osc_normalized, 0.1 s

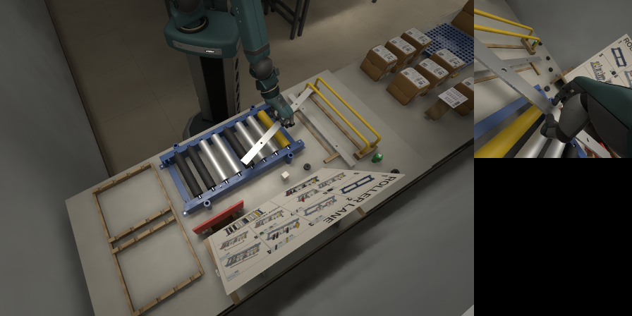R 340 440 141, 7 -3 -100, 47 88 1, 10, tips 17 28 107, 18 65 109, 5 40 64. Base. Camera 880 444 902, -42 -15 -90, -28 96 -3

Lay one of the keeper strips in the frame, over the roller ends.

[0.044, -0.016, -0.009, 0.000, 0.000, -0.021, 1.00, 0.000, 0.000, 0.000, 0.000, 0.000, 0.000, 0.000, 0.000, 0.000, 0.000, 0.000, 0.000]
